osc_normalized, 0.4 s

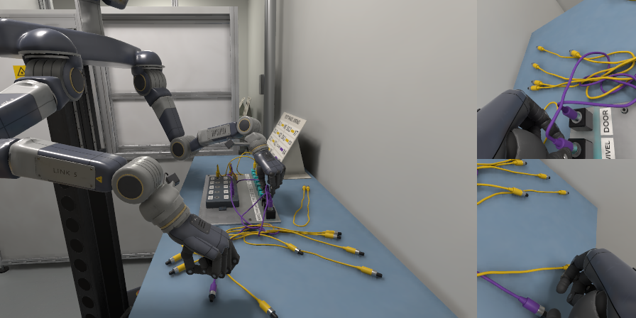R 546 -362 50, 0 0 -100, 97 24 0, 10, tips 17 29 106, 17 65 108, 7 44 74, -10 40 66, -21 39 59. L 601 28 70, 5 3 -100, -75 67 -2, 1, tips 18 -35 123, 16 -57 125, 7 -45 63, -10 -43 56, -22 -41 51. Base. Camera 715 -768 405, -25 93 -26, 97 26 -1

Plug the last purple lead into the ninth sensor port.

[0.000, 0.000, 0.000, 0.000, 0.000, 0.000, 0.79, 0.000, 0.000, 0.000, 0.000, 0.000, 0.000, 0.000, 0.000, 0.000, 0.000, 0.000, 0.000, 0.000, 0.000, 0.000, -0.003, 0.001, -0.017, 0.000, 0.000, 0.000, 1.00, 0.000, 0.000, 0.000, 0.000, 0.000, 0.000, 0.000, 0.000, 0.000, 0.000, 0.000, 0.000, 0.000, 0.000, 0.000, 0.000, 0.000, 0.000]
